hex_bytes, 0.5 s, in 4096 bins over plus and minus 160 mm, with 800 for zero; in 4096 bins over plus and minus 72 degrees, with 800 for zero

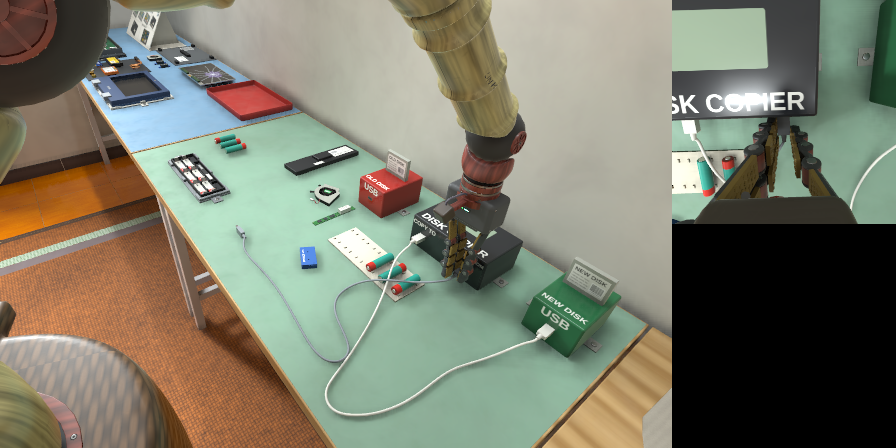R 250 527 557, 2 100 0, 60 -1 -80, 15. Base. Camera 578, 2 61 79, 100 -3 0

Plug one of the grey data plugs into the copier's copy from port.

8A07FD7DF802825801F0E800800800
